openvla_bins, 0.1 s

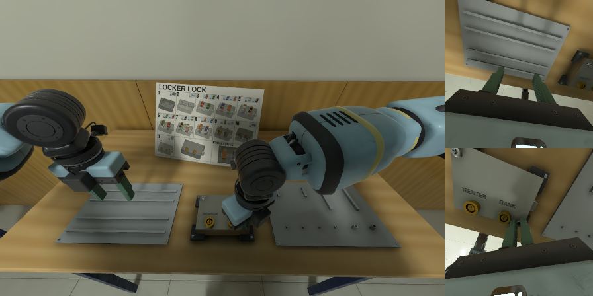R 58 190 379, 0 76 65, 85 -34 40, 9. L -261 113 360, 0 77 64, 100 0 0, 60. Base. Head 0 40. Camera 444, 0 -77 -64

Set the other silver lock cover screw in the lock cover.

128 128 128 129 161 156 10 128 128 128 128 128 128 139 128 128 128 128 128
